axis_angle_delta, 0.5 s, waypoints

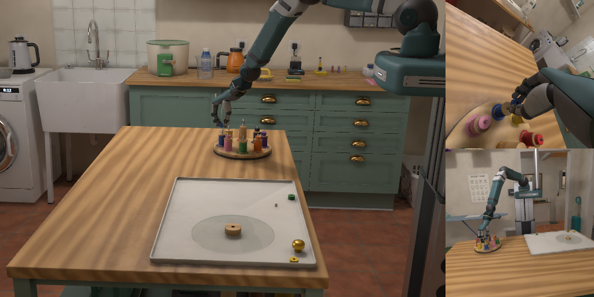R 636 -336 971, 0 0 -100, 85 -52 0, 13, tips 15 32 125, 24 59 125, 6 61 126. Base. Camera 399 1516 1469, 12 -94 -31, -99 -13 2

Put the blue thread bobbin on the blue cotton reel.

position: -0.2 0.0 -0.4; rotation: -0.93 -0.38 -0.03 0.3; gripper: 0.0; thumb: 0.0 0.8 -0.2; index: -0.1 -0.2 -0.1; middle: 0.0 -0.7 -0.2
base: 0.0 0.0 0.0
